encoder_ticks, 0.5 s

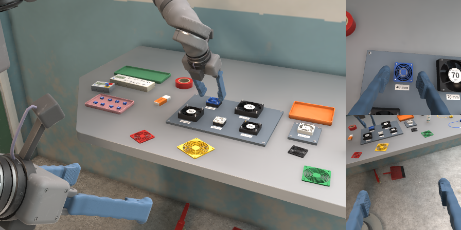R joints 37 65 -27 103 -92 79 -68, 546 -272 192, 31 75 -58, 93 -37 1, 124. L joints 106 39 -131 93 -133 92 101, 598 392 54, 16 50 -85, 95 -31 0, 49. Camera 747 -659 537, -22 86 -47, 97 24 -1
2472,2783,1746,3225,1001,2943,1270,124,3255,2493,560,3101,537,3098,3192,49

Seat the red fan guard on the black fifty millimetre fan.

2472,2783,1746,3225,1001,2943,1270,124,3289,2484,595,3315,531,3137,3269,40
